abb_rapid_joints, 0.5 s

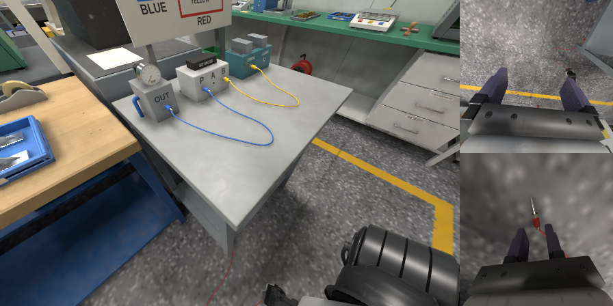R joints -27 -7 -4 57 -21 -39 157, 14 -167 55, -12 -10 -99, -67 75 0, 31. L joints 100 68 -77 121 105 -107 56, 403 331 832, 0 0 -100, 0 -100 0, 94. Torso joints 6. Base. Camera 213 -56 1152, 44 -47 -77, -73 -69 0
T_ROB_R: MoveAbsJ [-27.2,-6.8,-3.5,57.4,-21.5,-39.2,156.6], vmax, fine, tool0;
T_ROB_R: g_MoveTo 31.5;
T_ROB_L: MoveAbsJ [100.2,67.9,-76.9,121.0,105.4,-107.1,55.9], vmax, fine, tool0;
T_ROB_L: g_MoveTo 94.0;
Set_torso [6.5];
Set_base [0.0,0.0,0.0];

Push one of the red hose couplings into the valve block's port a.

T_ROB_R: MoveAbsJ [-17.5,-8.2,2.1,36.1,-30.2,-28.0,163.1], vmax, fine, tool0;
T_ROB_L: MoveAbsJ [100.2,67.9,-76.9,121.1,105.4,-107.0,55.9], vmax, fine, tool0;
Set_base [0.3,0.0,0.0];
